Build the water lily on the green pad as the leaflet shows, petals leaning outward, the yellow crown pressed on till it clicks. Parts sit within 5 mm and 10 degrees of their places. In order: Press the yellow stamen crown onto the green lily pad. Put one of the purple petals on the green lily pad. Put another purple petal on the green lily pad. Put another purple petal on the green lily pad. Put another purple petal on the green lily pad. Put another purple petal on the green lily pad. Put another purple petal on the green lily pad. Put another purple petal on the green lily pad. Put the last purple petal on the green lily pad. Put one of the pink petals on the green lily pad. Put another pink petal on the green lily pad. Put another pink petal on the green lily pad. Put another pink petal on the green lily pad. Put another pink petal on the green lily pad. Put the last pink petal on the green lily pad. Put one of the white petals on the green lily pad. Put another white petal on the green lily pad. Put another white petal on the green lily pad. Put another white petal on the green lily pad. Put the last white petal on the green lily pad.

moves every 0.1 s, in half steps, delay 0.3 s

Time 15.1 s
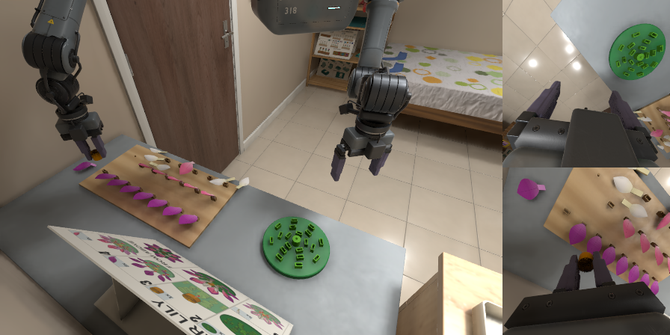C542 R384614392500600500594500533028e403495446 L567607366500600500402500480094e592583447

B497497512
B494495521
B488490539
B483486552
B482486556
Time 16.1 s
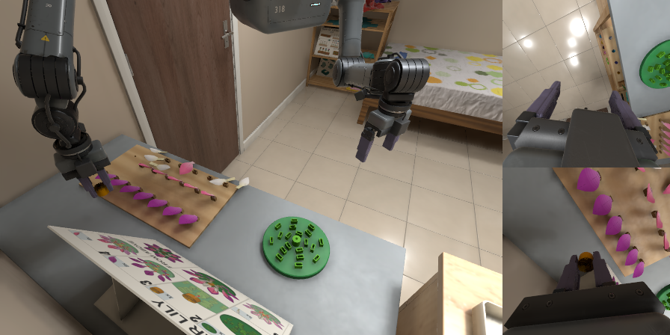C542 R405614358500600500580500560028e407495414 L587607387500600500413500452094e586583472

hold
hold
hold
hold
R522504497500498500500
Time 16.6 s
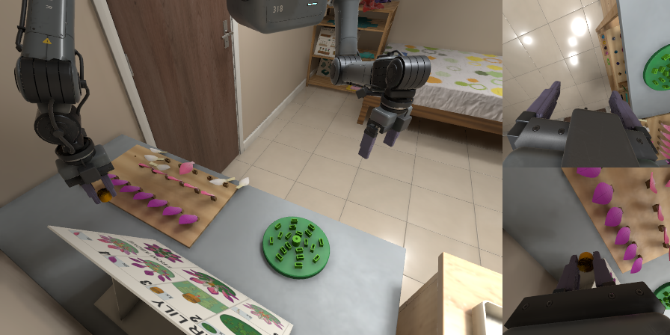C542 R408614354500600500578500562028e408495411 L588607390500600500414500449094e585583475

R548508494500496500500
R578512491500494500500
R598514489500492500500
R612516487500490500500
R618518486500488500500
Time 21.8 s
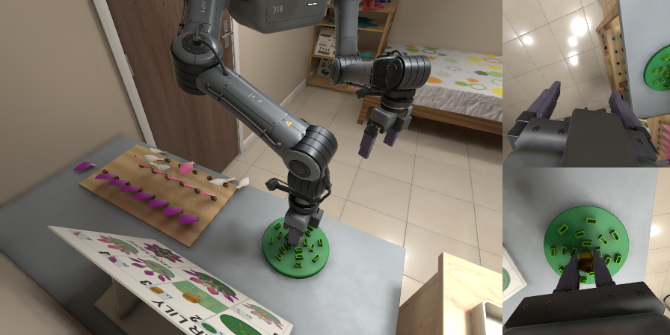C542 R529640341500600500550500587028e474541378 L588607390500600500414500449094e585583475

hold
hold
R500478500
R496456501500502500509
R470458505500518500500
R438472514500538500500
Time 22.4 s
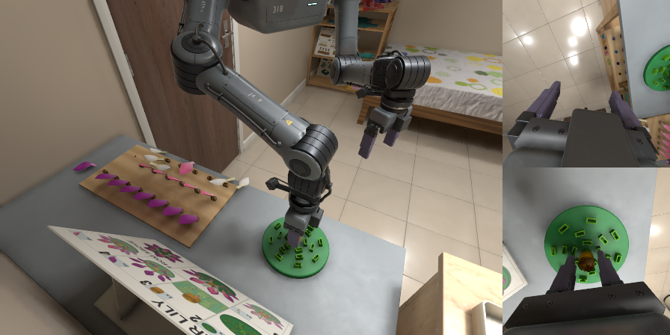C542 R529639341499600500549500587042e474541378 L588607390500600500414500449094e585583475

R405488523500556500500
R385496526500568500500
R377498527500574500500e388484533
R377498527500576500500
R377500527502574498500
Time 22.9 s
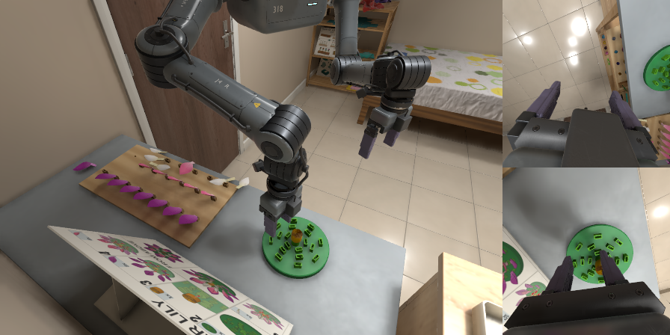C542 R514631344499600500575501566051e459538379 L588607390500600500414500449094e585583475

R379500527502574498500
R379498527500574500500
R383498526500572500500
R395498523500564500500
R412500520500554500500
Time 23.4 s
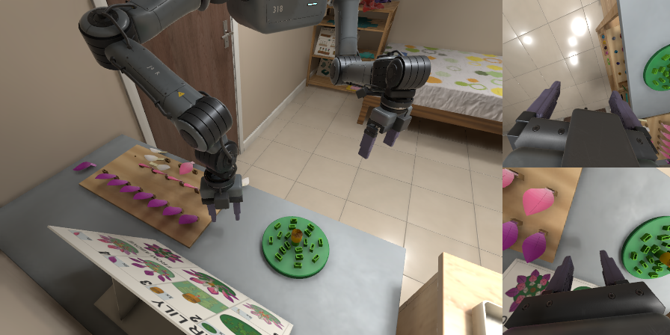C542 R480631351500600500600500501051e429532390 L588607390500600500414500449094e585583475

R441508513500536500500
R467516507500520500500
R486516503500510500500
R494510501
R500506500
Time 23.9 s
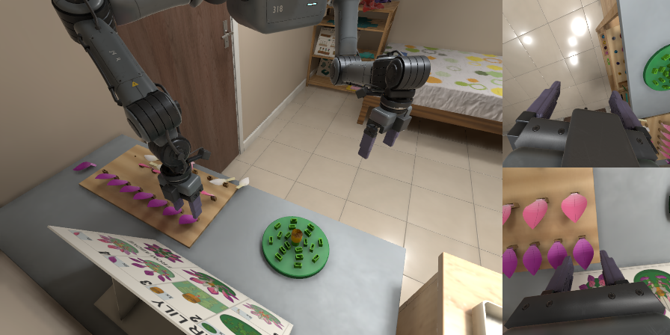C542 R456631356500600500588500453051e414524402 L588607390500600500414500449094e585583475

R500504500
hold
hold
hold
R502512502
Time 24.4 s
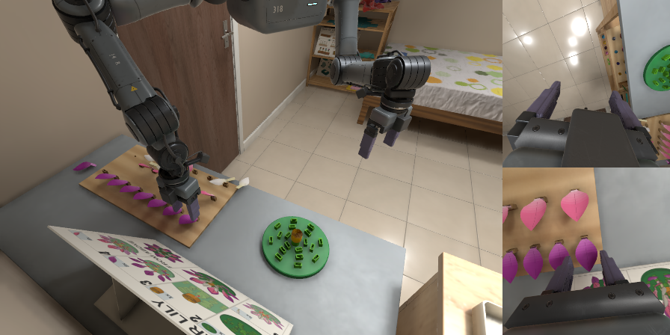C542 R455634356500600500587500451051e414524402 L588607390500600500414500449094e585583475

R502524502500500498500
R500528502
R500526500
R500524500
R500520500
R500512500
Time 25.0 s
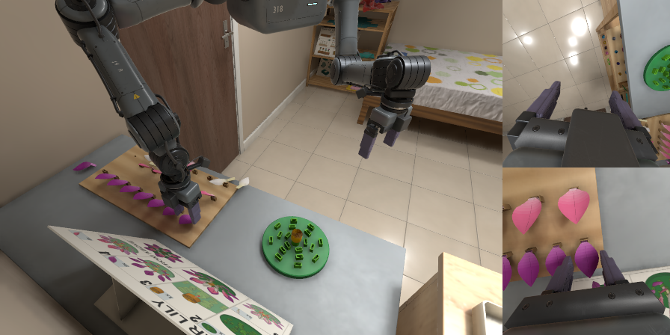C542 R455638356500600500587500451051e415526402 L588607390500600500414500449094e585583475

hold
hold
R500500500500500500497
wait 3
R500500500500500500496
R500500500500500500497
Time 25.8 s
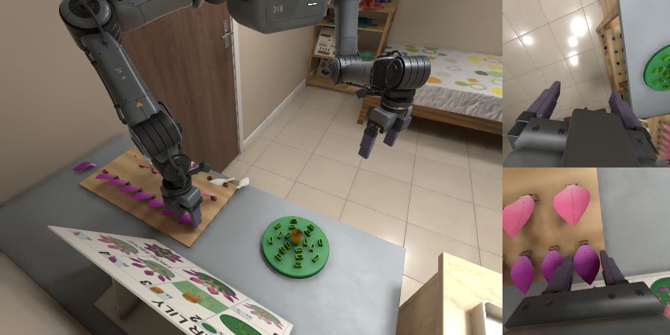C542 R455642356500600500587500451051e416528401 L588607390500600500414500449094e585583475

hold
hold
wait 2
R502476500
R506448499500496500500
R525426494500484500500
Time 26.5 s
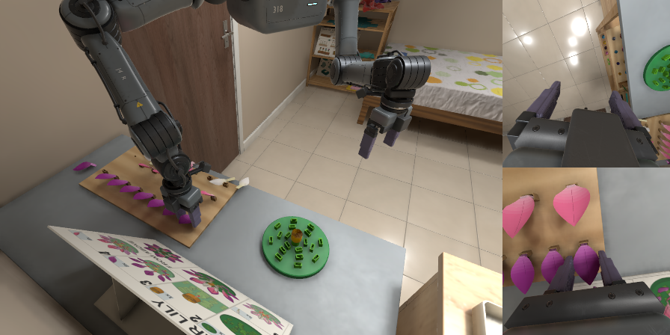C542 R455642356500600500587499451046e416528401 L588607390500600500414500449094e585583475

R549418491500470500500
R584438483500450498500
R610466480500434498500e553524451
R624486479500426500500
R628494476500424500500
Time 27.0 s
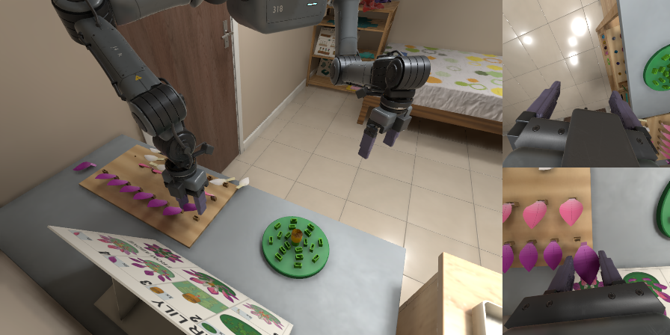C542 R463626355501600499594499466046e415523401 L588607390500600500414500449094e585583475

R626500476500424498497
R626502476500424498508e597516446
R626502478498424498500e603498446
R628498476496424499500e610488451
R626498476498424498500e611492463
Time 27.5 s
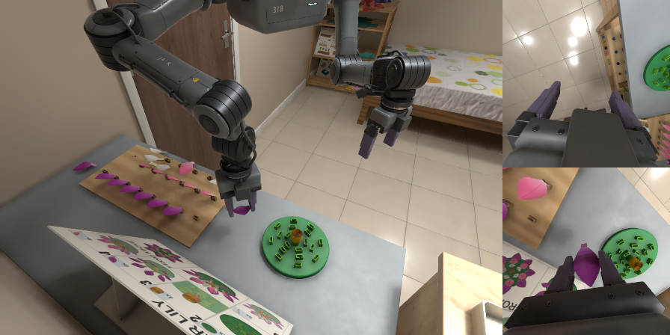C542 R497623349503600500593497536046e434532387 L588607390500600500414500449094e585583475

R624500477497424497500e613500473
R622504477495426497500e615502483
R616510478496430499500e621500492
R598522482496440499500e611502500
R571536486498456498500
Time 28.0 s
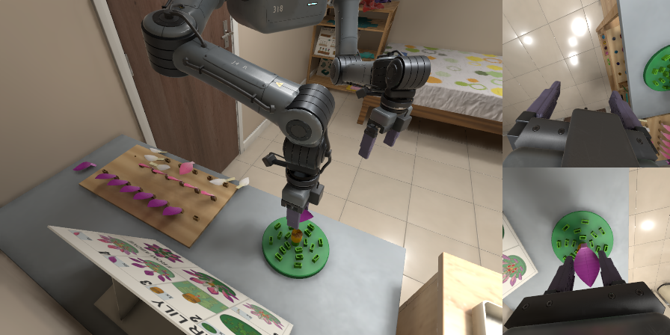C542 R532623343505600500546498589045e465531376 L588607390500600500414500449094e585583475

R538542494498474498500
R516540498
R503526497500498500500
R500514498500498500500
R500506500
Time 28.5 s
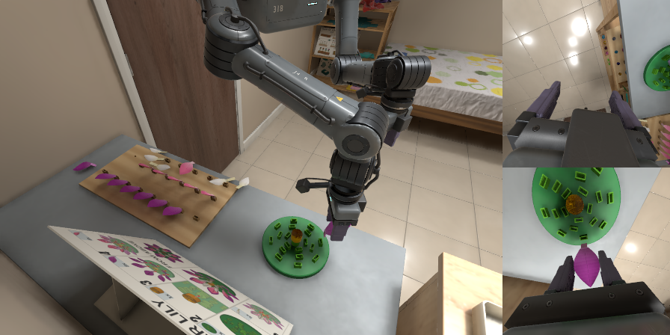C542 R552631340505600500505500600045e491533377 L588607390500600500414500449094e585583475

R498504502
hold
hold
hold
R496504501500502500500
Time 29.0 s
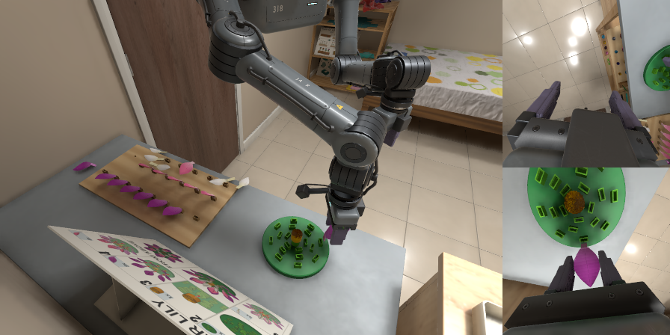C542 R552634340505600500504500600045e493535378 L588607390500600500414500449094e585583475

R492508502498504502500
R492510502
R496512501
R498516500
R500516502
R500516502
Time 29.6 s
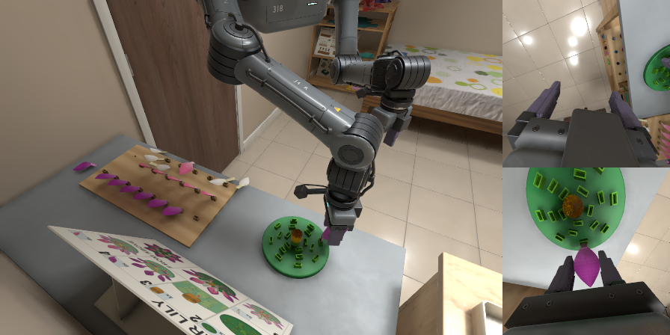C542 R551636340504600499506500600045e493536378 L588607390500600500414500449094e585583475

R500514500
R500508500
hold
hold
R500500500500500500510
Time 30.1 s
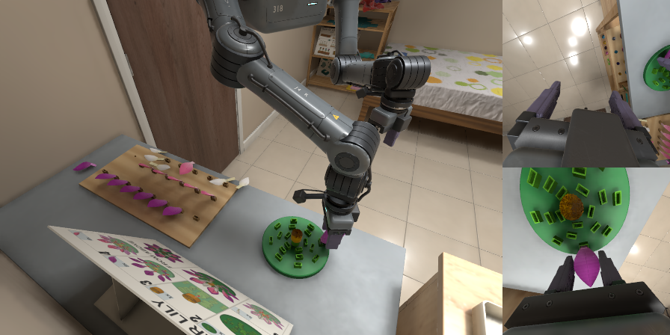C542 R551640340504600499506500600045e494538379 L588607390500600500414500449094e585583475

hold
hold
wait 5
R492482502500504500500
R480464504502510502497
R457462508502524502500
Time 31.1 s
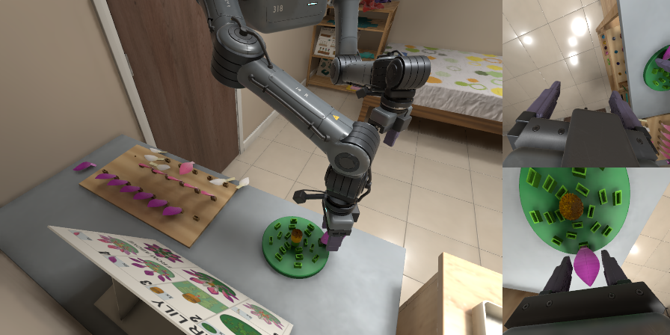C542 R551640340504600499506500600055e494538379 L588607390500600500414500449094e585583475

R430470516502536500500
R405482523502548500500
R391492526502558502500
R389496527504560501500
R389498527504560501500
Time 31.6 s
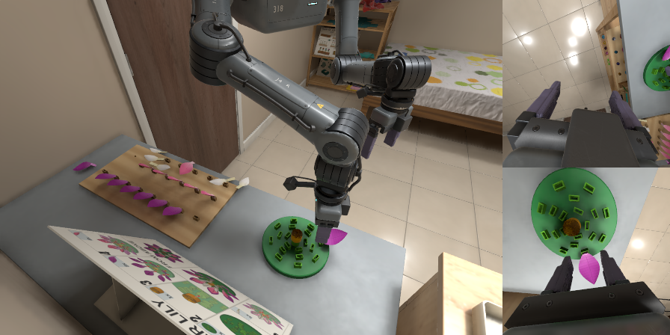C542 R542632342504600499523500597052e480536376 L588607390500600500414500449094e585583475

R387500527502560502500
R387500527502560500497
R387500525502562500497
R387498525502562502500
R387498527502560502500
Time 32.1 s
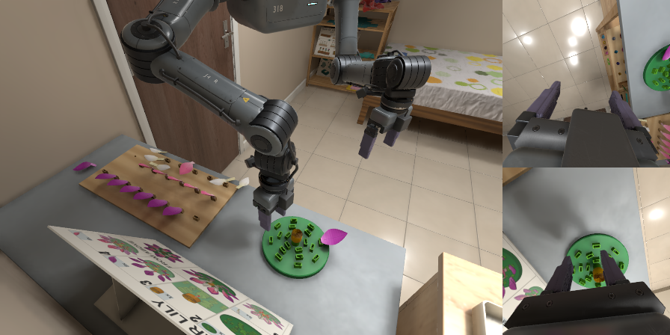C542 R511631349502600500572499570052e449535381 L588607390500600500414500449094e585583475

R387500527502560502497
R387500527502560502500
R389498525500560500500
R389498525500560500500
R395500525500556502500
